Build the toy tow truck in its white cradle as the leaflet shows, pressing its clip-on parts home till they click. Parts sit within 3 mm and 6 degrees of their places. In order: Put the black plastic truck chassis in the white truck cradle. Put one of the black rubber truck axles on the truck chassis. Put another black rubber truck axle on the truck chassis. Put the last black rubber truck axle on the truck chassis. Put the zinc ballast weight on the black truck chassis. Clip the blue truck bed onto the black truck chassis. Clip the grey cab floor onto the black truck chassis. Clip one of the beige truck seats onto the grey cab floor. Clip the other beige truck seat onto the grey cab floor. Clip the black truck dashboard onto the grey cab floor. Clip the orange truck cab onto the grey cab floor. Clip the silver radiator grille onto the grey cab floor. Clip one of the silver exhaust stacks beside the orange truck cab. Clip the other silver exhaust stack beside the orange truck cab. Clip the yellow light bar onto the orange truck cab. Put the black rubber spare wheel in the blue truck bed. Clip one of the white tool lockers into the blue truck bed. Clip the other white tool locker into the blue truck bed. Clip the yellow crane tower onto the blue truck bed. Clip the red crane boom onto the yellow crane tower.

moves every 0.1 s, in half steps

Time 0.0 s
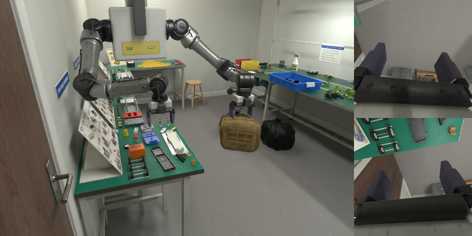C523 R480608484500600500596500529094e400567497 L580613518500600500596500529094e574572600

hold
R509488504499496498500
R521470508499490494500
R537446515499484491500
R547428521497478488500
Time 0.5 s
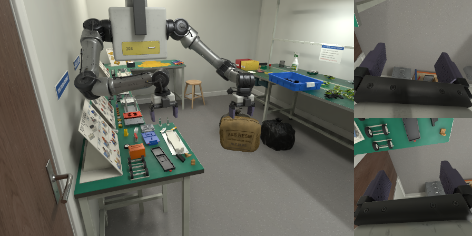C523 R484602486504600499594497535094e402566496 L580613518500600500596500529094e574572600

R554416528496472486500
R554412533496470486500
R552408537496470486500
R547408540496468486500
R543408544495468487500
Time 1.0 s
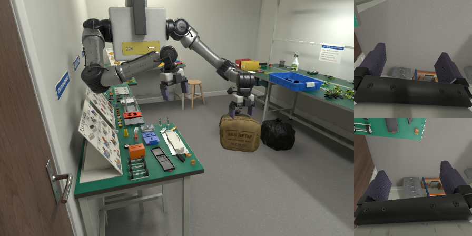C523 R499576495518598499578487561094e412557493 L580613518500600500596500529094e574572600

R539410549495466487500e535448484
R533410552492466486500e528430476
R530410554490464487500e528432481
R526412559491464489500
R522414564491462489500e535448496
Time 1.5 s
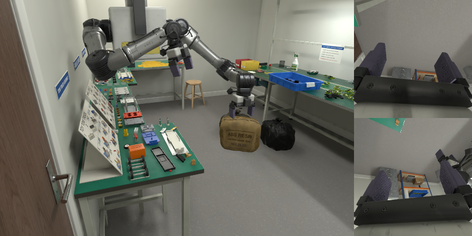C523 R507553510529596498553485584094e421542489 L580613518500600500596500529094e574572599

R515414568488460488500e529426490
R510416568487460489500e527424491
R506420573486460492500
R501422576486458492500
R494426580483456491500e528430504
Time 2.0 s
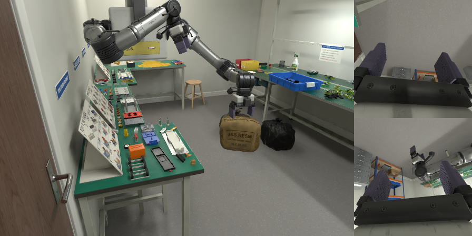C523 R509531529538592499517494598094e429525489 L580613518500600500596500529094e574572600

R488430582482456492500e524418505
R483436585480454493500e525422511
R479438587480452493500e523414514
R472446586478452494500e520412518
R467452582476454495500e523426523
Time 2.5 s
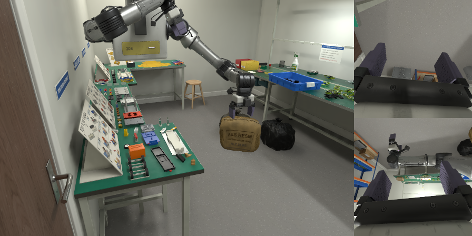C523 R503515552544590498475514596094e435503491 L580613518500600500596500529094e574572600

R469462572477460497500e518432522
R474474558483468499500e507434519
R483486534490480499500e498450513
R494494513
R499498503500498500500
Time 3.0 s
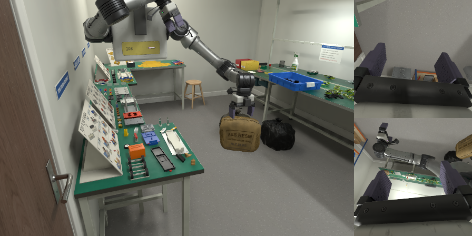C523 R499510562546589497457525587094e437489496 L580613518500600500596500529094e574572600

hold
hold
B502500494
B508500480
B516500462
B523501446
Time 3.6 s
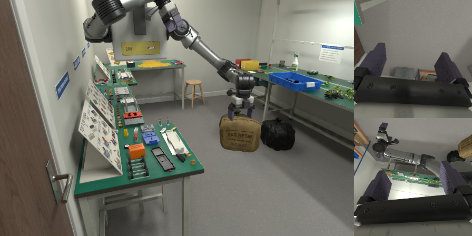C523 R498510559545589496460525588094e432490493 L577614512500600500597500526094e575572589

R500500496 B526502439
B525502440
B521503450
B514503465
B506501484
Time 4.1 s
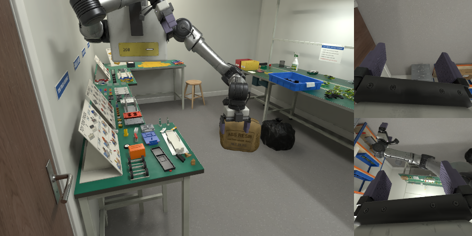C523 R492510535544589486479525595094e416490486 L560613473500600500600500505094e575572553

hold
hold
hold
hold
hold
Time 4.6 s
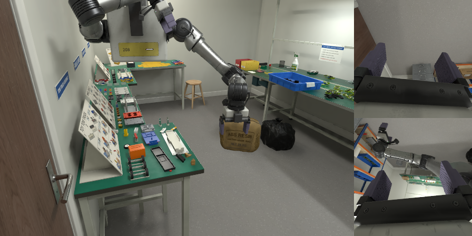C523 R492510535543589486480525595094e416490486 L560613473500600500600500504094e575572553

hold
hold
L482504506500498500478
L461508512500494500500
L433514521500490500500
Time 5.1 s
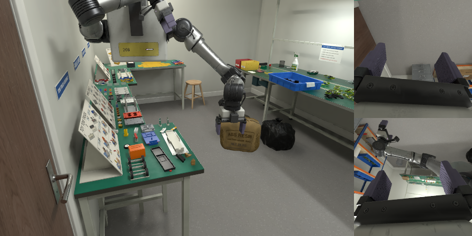C523 R492510535543589486480525595094e416490486 L554614474500600500600500507094e574573553

L416518527500488500500
L405522528500488500500
L400526532500486500500
L399530530500486500500
L400532532501486502500
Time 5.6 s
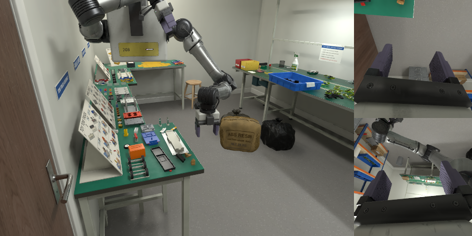C523 R492510535543589486480525595094e416490486 L529621482501600500598499519072e564583556

L402534530501486502500
L402536530500486500500
L404540529500486500500
L404544529500488500500
L408548529500488500500
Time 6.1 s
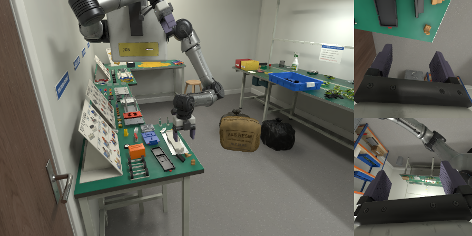C523 R492510535543589486480525595094e416490486 L506630490500600500595500530072e549594558

L410554528500488500500
L416562527500488500500
L424570524500490500500
L437576519500490500500
L451578515
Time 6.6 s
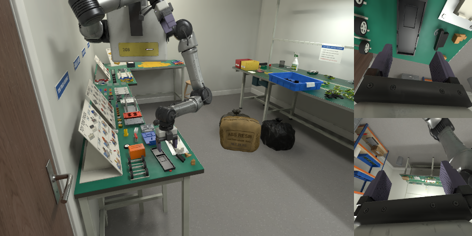C523 R492510535543589486480525595094e416490486 L484649497501600500591499541072e533601562

L471568510498496501500
L487550505
L498528501
hold
L500500500
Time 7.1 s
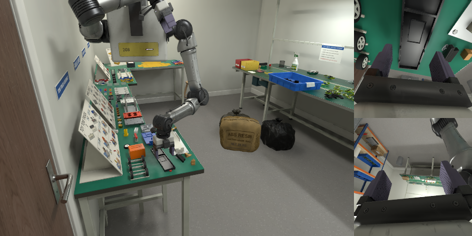C523 R492510535543589486480525595094e416490486 L481659498500600500591500542072e528603564

hold
L500502500
L500514500
L500528500501500502500
L498538501
L500542500
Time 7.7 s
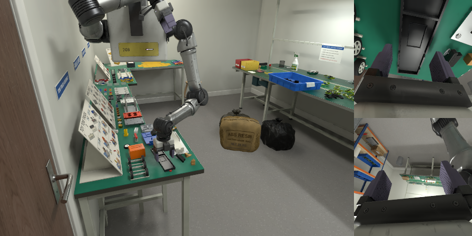C523 R492510535543589486480525595094e416490486 L481663498500600500591500542072e527603564

L500532500
L501518502
L500508500
hold
hold
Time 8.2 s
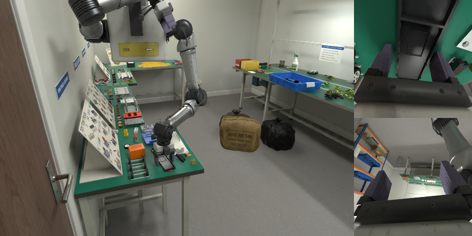C523 R492510535543589486480525595094e416490486 L481668498499600500591500542072e526604564

L500498500500500500460
L500500500500500500460
L500500500500500500460
hold
hold
L500500500500500500460
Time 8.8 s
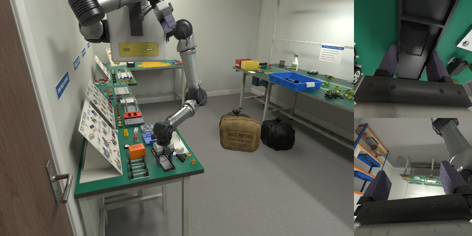C523 R492510535543589486480525595094e416490486 L481668498499600500591500542056e526604564

L500500500500500500460
L500500500500500500490
L500500500500500500490
L500494500502500499490
L501486502
L502472503500500500500
L504460511
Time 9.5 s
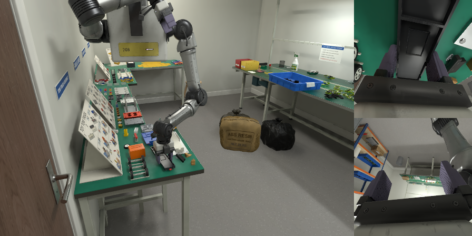C523 R492510535543589486480525595094e416490486 L481665498500600500591500542055e527603564

L513448534500502500500e536494525
L520444558500506500500
L527452581500508500500
L528466595502508499500
L532480600502510499500
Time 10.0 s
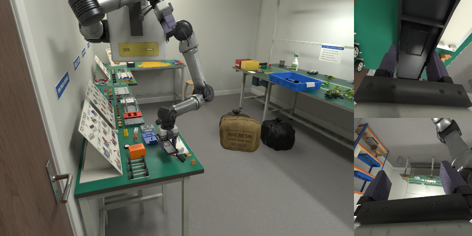C523 R492510535544589486480525595094e416490486 L487653514500600500593500537055e539601577

L534492601502510499500
L533504599500510500500
L530516594501508502500
L521528571501506502500
L515532545500504500500
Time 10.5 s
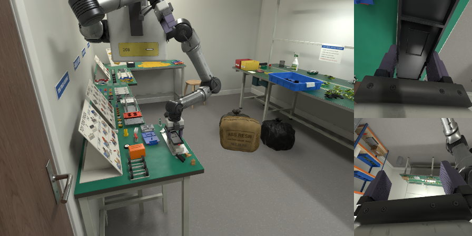C523 R492510535544589486480525595094e416490486 L494654536500600501595500530055e551594595

L505528520
L501518506
L500508500
hold
hold
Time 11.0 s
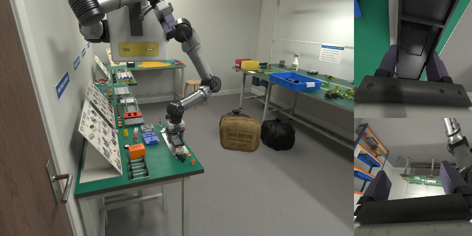C523 R492510535543589486480525595094e416490486 L496659540500600500596500529055e551593597

L499506498
L499512498e502500492
L499514498e502500492
L502512499e501502497
L500510500501500502500
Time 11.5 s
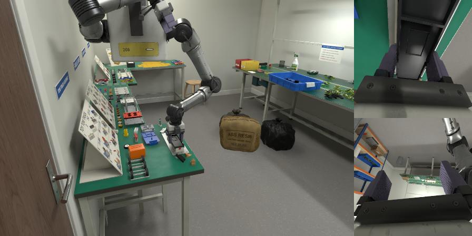C523 R492510535543589486480525595094e416490486 L495662540500600500596500529055e551593596

L500508500
hold
hold
L500500500
hold
L500500500500500500510
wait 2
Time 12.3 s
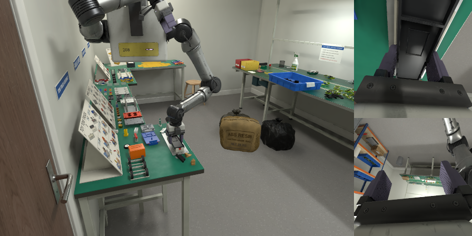C523 R492510535543589486480525595094e416490486 L495663540499600500596501529055e551594596

hold
hold
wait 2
L500494500
L500484500
L499466498500502500500
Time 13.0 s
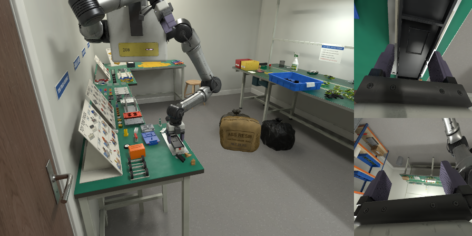C523 R492510535543589486480525595094e416490486 L495661540499600501596501529065e551593596

L494452494500506500460
L471444475500524500460
L449446453500546500460
L430458437500562500500
L422472432500568500500
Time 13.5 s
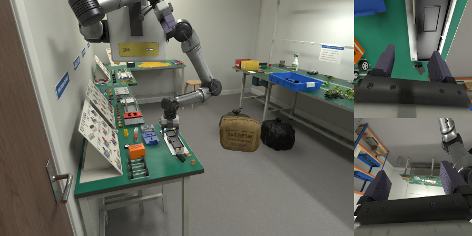C523 R492510535543589486480525595094e416490486 L488649534499600500600501506064e549596584

L421484430498570501460
L421490430498572501500
L421498430500572500500
L420502431500572500500
L419508430500572500500
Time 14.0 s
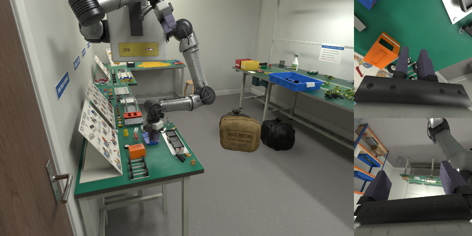C523 R492510535543589486480525595094e416490486 L465647514500600500579500439019e535600556

L421512430500570500500
L426520435498566501500
L432526440498562501500
L451530457500546500500
L470528473500528500500
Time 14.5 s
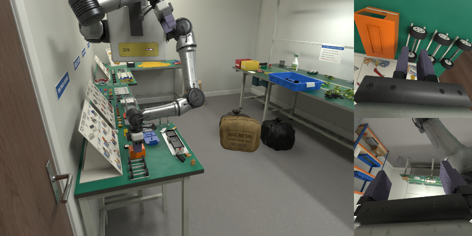C523 R492510535543589486480525595094e416490486 L448651499500600500537500407019e518596536

L489520490
hold
hold
L500500500
L500502500
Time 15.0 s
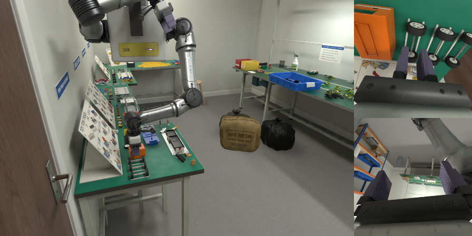C523 R492510535543589486480525595094e416490486 L445655497500600500530500404019e516596535

L500514500
L500528500500502500500
L498540501
L498542501
L501532502
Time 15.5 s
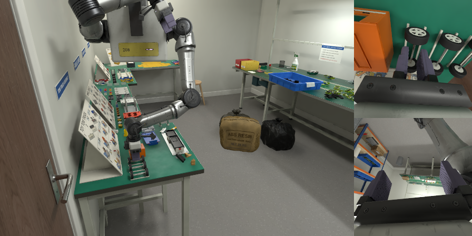C523 R492510535543589486480525595094e416490486 L445663497500600500529500404019e514596535

L501520502
hold
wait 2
L502500499500500500497
hold
hold
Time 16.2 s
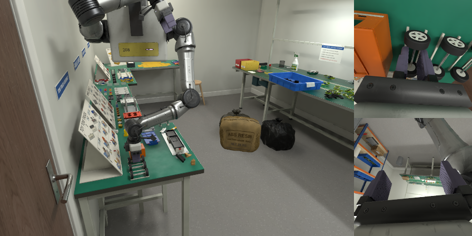C523 R492510535543589486480525595094e416490486 L445665497500600500529500404019e513597536

hold
hold
L500500500500500500497
hold
L500500500500500500497
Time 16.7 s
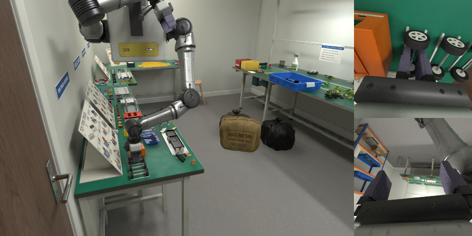C523 R492510535543589486480525595094e416490486 L445665497500600500529500404010e513597536

hold
L500500500500500500497
hold
L500500500500500500497
hold
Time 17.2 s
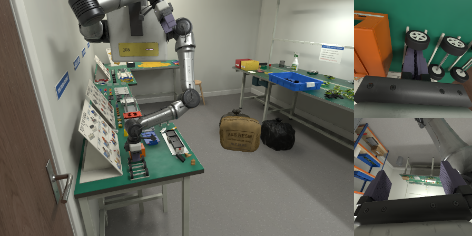C523 R492510535543589486480525595094e416490486 L445665497500600500529500404002e513597536

hold
L500496500
L498492501
L500480500500500500507
L503464501
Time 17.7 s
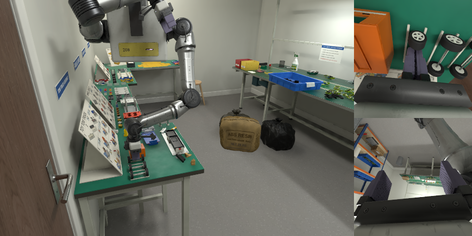C523 R492510535543589486480525595094e416490486 L445662497500600500529500404001e514597536

L514448508
L533434520e555492502
L554434533e574490512
L572444543500500500507e586490523
L581460550
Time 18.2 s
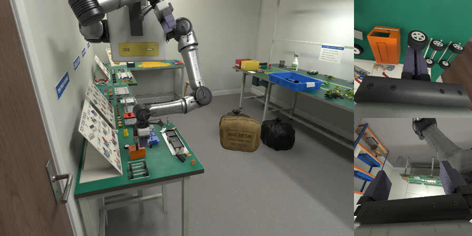C523 R492510535544589486480525595094e416490486 L455647503500600499529499404002e529595538

L587472553
L590480554
L591488555
L592498557
L591506555
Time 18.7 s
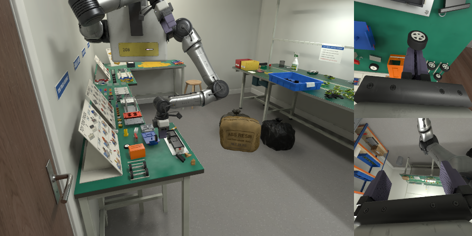C523 R492510535544589486480525595094e416490486 L481643518500600500529500404002e553589550

L590516554
L583526550
L568536541
L544542527
L522538513
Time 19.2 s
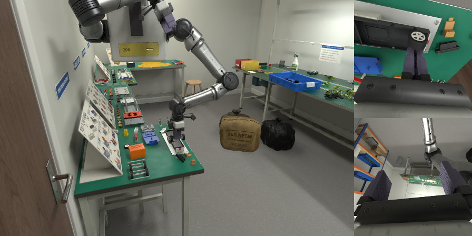C523 R492510535544589486480525595094e416490486 L498650528500600500529500404002e569581562

L508524505
L503512501
hold
hold
hold
hold
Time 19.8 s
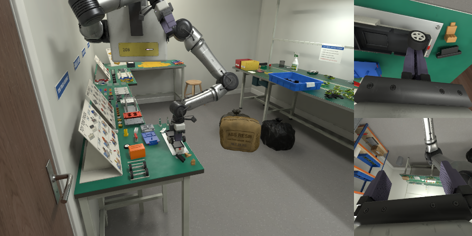C523 R492510535543589486480525595094e416490486 L499653529500600500529500404002e569581563

L497508499503500501500
L497518499505500501500
L498530501
L500534500
L501528502
